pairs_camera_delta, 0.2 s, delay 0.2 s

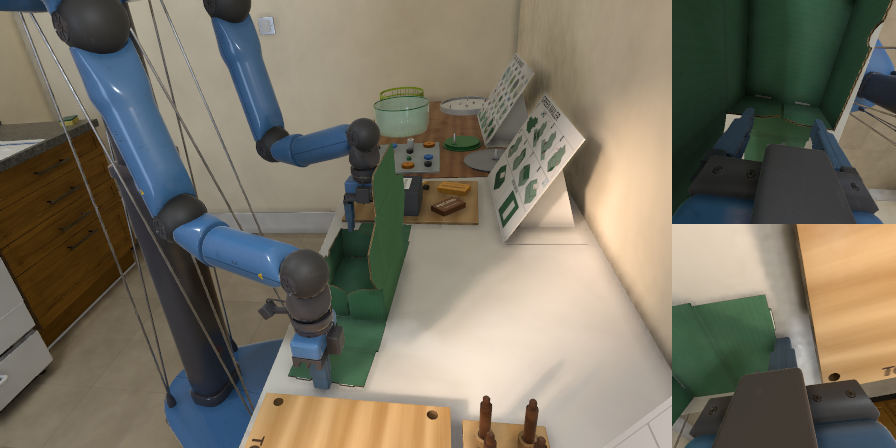R -24 272 806, 11 88 46, -28 47 -84, 0. L 82 5 1116, 10 90 42, -95 -4 30, 82. Base. Camera 1426, -11 -88 -47

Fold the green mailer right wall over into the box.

R: position x=+0 y=-21 z=-3 rotation rx=+0.5 ry=-0.2 rz=-0.1 | L: position x=-1 y=+7 z=+5 rotation rx=-0.1 ry=+0.2 rz=+0.1 grip=+1 | base forward=+0 left=+0 turn_left=+0.0
